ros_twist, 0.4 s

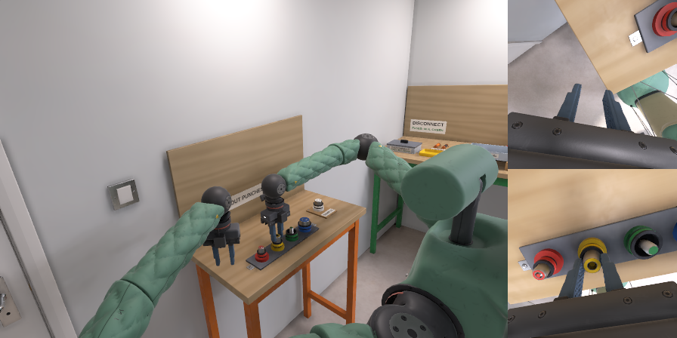R 621 11 60, 0 0 -100, 0 -100 0, 27. L 598 269 107, 0 0 -100, -68 -74 0, 35. Base. Camera -60 674 673, 72 -61 -33, -67 -74 -9

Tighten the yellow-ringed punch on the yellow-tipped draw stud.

right_twist: {linear: {x: -0.003, y: -0.001, z: -0.001}, angular: {x: 0.00, y: 0.00, z: -2.09}}
right_gripper: {position: 0.000}
left_twist: {linear: {x: 0.000, y: 0.000, z: 0.000}, angular: {x: 0.00, y: 0.00, z: 0.00}}
left_gripper: {position: 0.035}
cmd_vel: {linear: {x: 0.000, y: 0.000}, angular: {z: 0.000}}
